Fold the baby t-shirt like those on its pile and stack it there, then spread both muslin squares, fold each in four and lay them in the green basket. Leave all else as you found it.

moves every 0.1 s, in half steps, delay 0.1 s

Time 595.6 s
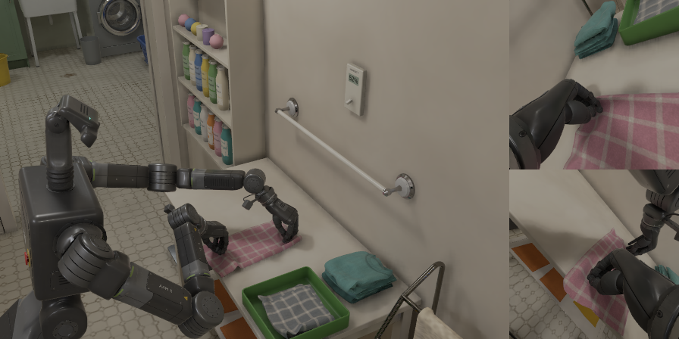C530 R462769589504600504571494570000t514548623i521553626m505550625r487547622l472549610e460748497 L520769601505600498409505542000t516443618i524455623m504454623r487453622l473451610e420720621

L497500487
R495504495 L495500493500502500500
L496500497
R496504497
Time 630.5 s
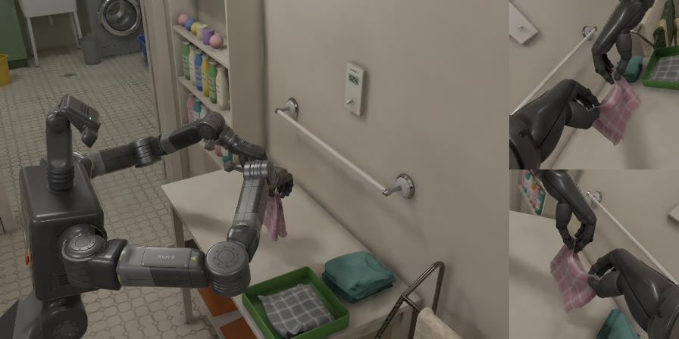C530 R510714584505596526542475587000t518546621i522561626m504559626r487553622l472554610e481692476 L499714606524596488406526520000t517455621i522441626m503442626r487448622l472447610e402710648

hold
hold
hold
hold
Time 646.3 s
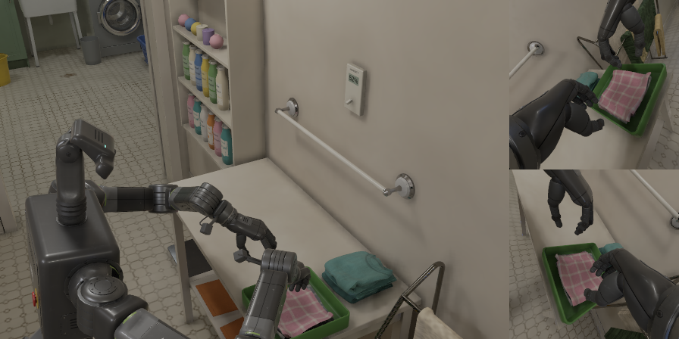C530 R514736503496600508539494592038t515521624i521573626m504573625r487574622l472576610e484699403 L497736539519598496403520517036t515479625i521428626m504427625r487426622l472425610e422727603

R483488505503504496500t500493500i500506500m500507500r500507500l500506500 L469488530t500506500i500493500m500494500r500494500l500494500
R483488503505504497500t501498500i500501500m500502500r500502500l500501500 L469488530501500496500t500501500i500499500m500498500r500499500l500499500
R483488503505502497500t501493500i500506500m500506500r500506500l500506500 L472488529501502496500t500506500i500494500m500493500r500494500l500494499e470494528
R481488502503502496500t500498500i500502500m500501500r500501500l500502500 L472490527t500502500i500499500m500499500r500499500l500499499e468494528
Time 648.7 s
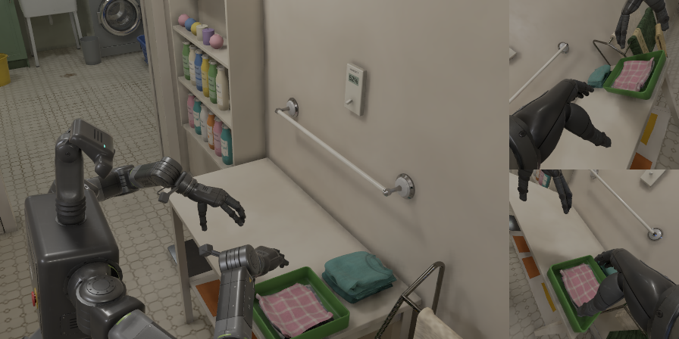C530 R501727506507598520546479586096t515488623i521606624m503606625r487606622l472604602e480697398 L472727565530595493407531519096t515512623i521395624m504394626r487393622l473398603e387724625

hold
hold
hold
hold
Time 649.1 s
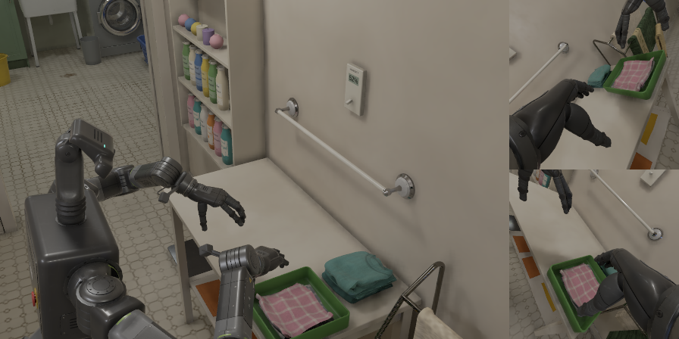C530 R501727506507598520546479586096t515488623i521606624m503606625r487606622l472604602e480697398 L472727565530595493407531519096t515512623i521395624m504394626r487393622l473398603e387724625

hold
hold
hold
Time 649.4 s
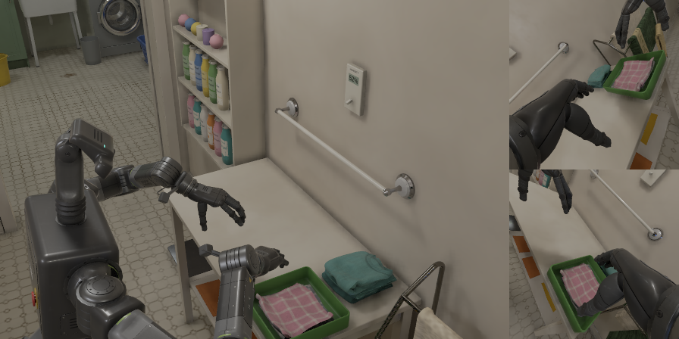C530 R501727506507598520546479586096t515488623i521606624m503606625r487606622l472604602e480697398 L472727565530595493407531519096t515512623i521395624m504394626r487393622l473398603e387724625

hold
hold
hold
hold
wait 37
done
